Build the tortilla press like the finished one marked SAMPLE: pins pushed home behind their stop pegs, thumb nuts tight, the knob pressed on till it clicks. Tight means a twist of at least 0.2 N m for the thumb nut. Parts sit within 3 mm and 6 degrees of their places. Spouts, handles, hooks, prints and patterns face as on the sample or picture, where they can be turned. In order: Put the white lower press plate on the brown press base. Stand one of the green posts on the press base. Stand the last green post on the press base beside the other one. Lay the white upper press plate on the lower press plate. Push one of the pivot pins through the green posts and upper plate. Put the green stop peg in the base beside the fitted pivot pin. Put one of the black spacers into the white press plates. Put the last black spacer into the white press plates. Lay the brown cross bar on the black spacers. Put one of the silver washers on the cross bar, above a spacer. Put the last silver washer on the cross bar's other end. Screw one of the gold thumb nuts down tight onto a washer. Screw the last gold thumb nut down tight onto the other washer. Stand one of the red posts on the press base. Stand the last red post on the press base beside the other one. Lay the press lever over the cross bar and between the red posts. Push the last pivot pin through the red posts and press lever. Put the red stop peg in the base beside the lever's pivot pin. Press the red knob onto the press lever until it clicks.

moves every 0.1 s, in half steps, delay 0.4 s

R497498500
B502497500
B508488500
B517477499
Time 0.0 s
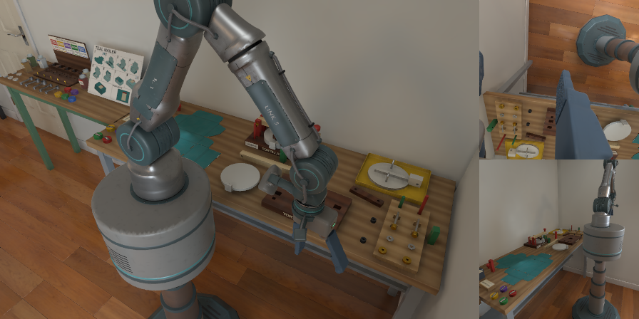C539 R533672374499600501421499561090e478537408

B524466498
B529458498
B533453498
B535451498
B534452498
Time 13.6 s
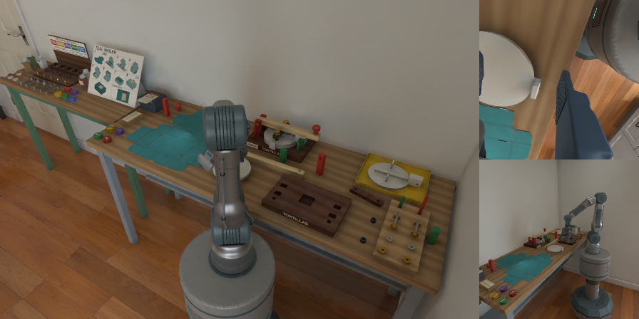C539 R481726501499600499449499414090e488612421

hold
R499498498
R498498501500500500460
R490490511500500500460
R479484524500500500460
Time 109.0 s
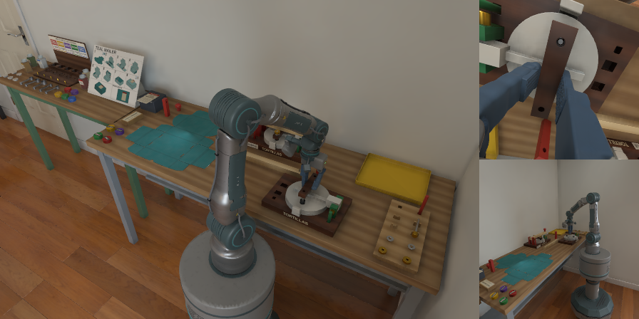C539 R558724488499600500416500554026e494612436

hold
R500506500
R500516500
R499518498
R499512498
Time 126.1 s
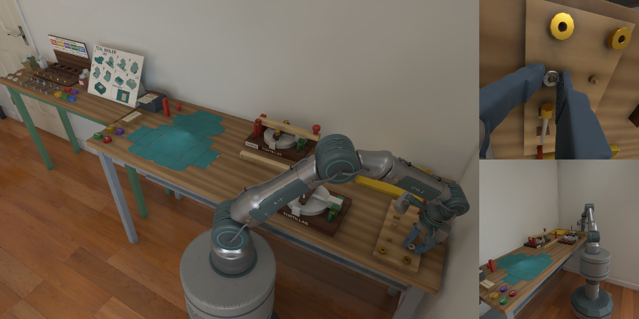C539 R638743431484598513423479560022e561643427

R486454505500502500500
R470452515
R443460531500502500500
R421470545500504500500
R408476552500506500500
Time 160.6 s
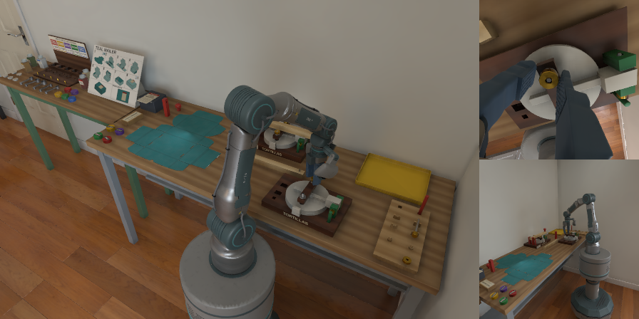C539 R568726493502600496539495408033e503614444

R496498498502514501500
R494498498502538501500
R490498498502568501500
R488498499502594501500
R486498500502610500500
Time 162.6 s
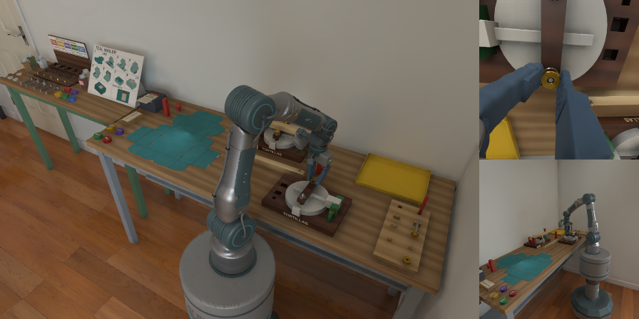C539 R565726499496600504448495585023e504614444

R511498495502618499500
R509498491502618499500
R507498489502618499500
R504498488501616498500
R501498487501616498500
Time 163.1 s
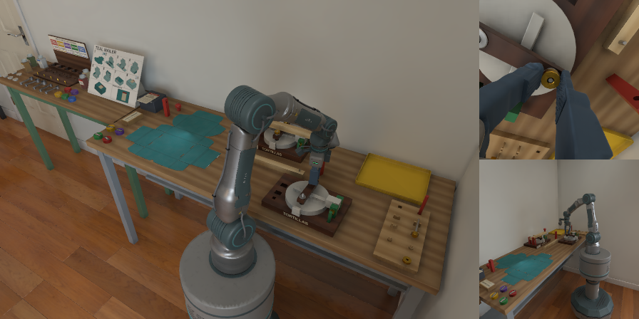C539 R568726499501600505544495590023e504614444

R498498487500618498500
R496498488500604500500
R496498491500580500500
R495498494500552500500
hold
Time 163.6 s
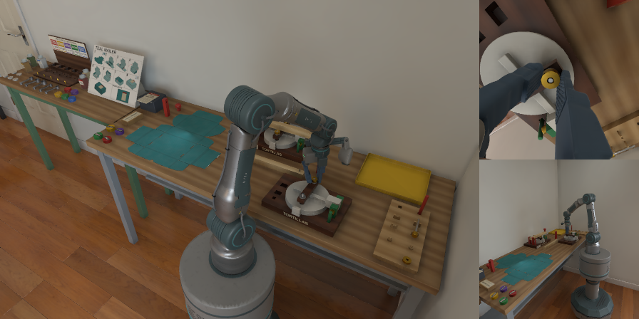C539 R570726496505600500599495490023e503614444

hold
R499498498500500500500
hold
R499498498500500500510
R499498498500500500509
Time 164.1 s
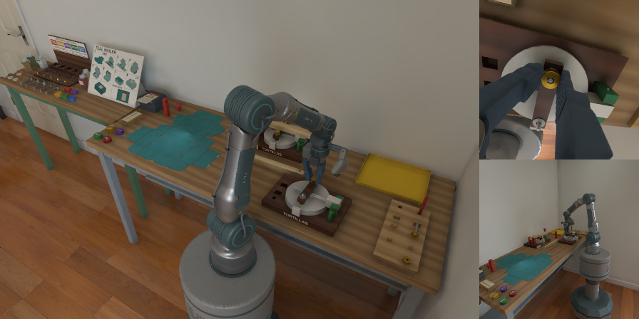C539 R569726494504600498581495442023e503614444

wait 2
R500498500499488498500
R504496502499464498500
R506496505500434500500
R505498509500404500500
R501498513500388500500
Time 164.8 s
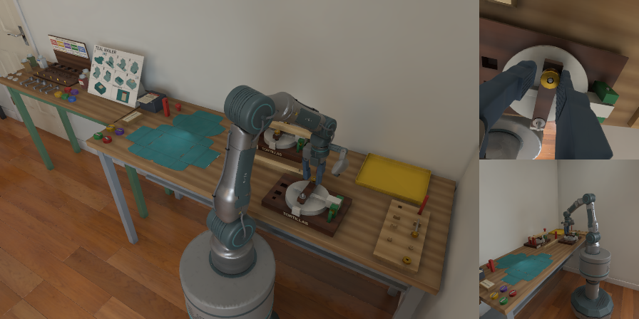C539 R570726494504600497581495442032e503614444

R495498515500384500500
R491498516500382498500
R488498513500382498500
R488498510500384500500
R486498507500384500500
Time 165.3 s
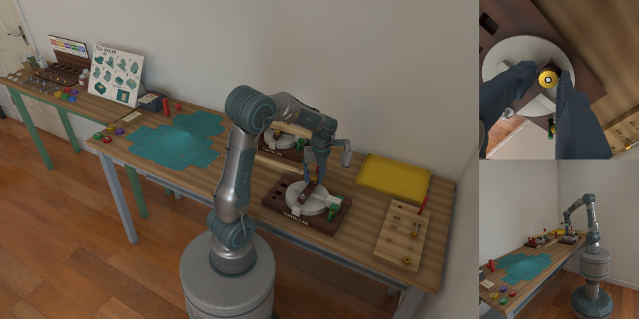C539 R571726497505600501600495507032e504614444

R484498505500382500500
R480498500500382500500
R483498497500382500500
R484498494500384500500
R484498490500384500500
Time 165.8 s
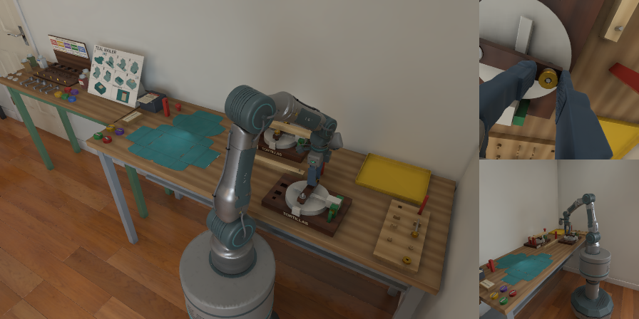C539 R568726500501600505528495596032e504614444

R486498487500382500500
R488496486500382500500
R493496485500384500500
R497498484498384501500
R500498482498382500500
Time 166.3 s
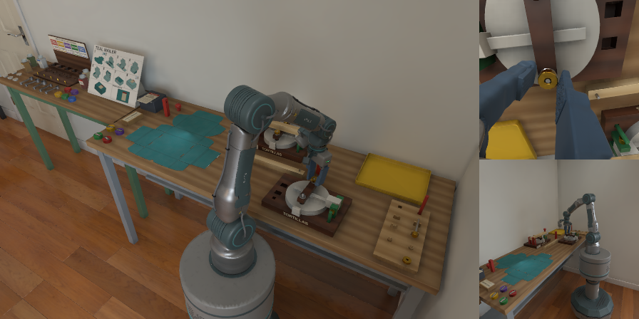C539 R564726499496600504435494576032e503614444

R504498484500382498500
R505498485500384498500
R509498486498384499500
R511498489498382499500
R513498494499382498500
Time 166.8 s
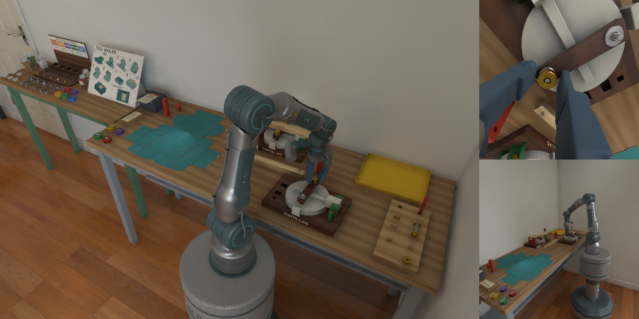C539 R563726495494600499407494465032e503614444

R513498496499384498500
R513498501500396498500
R508496504498420500500
R503496505498450500467
R499498502500478500500
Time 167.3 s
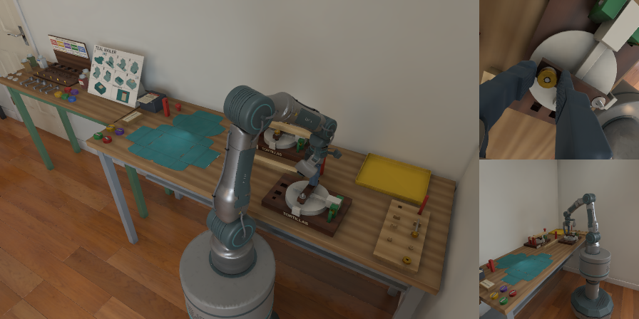C539 R566726492498600495479495402032e503614444

hold
R498498499
hold
hold
hold
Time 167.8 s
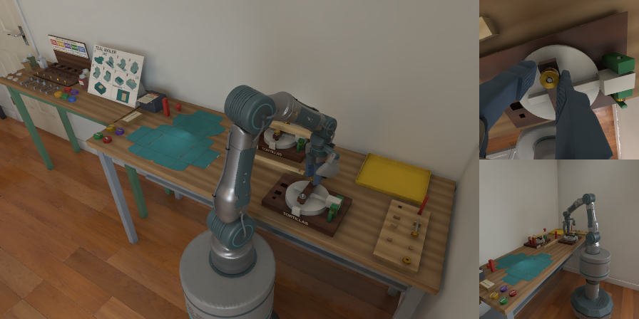C539 R568726493501600495541495409032e503614444

hold
hold
hold
R496498498501512498500
R494498498500534500500
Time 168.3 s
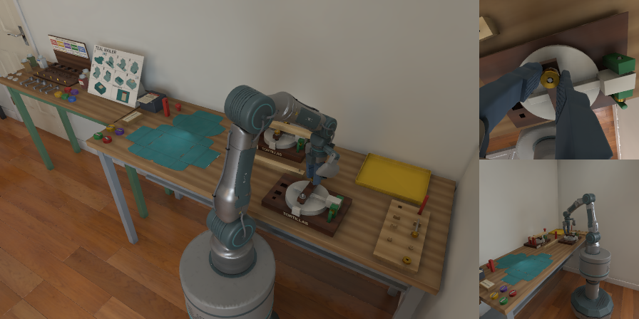C539 R568726493502600495541495409025e504614444

R491498497500564500500
R488498499502590501500
R486498500502606500500
R486498503500610502500
R486498504501610502500
